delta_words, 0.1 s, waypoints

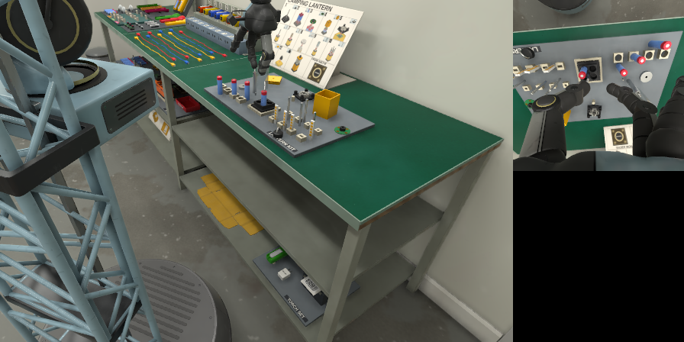R 12 331 1002, -2 100 3, -45 -3 89, 29, tips 0 -27 176, 30 126 155, 0 25 178, -30 126 155. Camera 1288, 1 60 80, 100 -2 0

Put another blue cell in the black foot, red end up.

R left 19 down 10 away 32 tipaway 1 cw 41 close 1t500500500i500500499m500500500r500500499
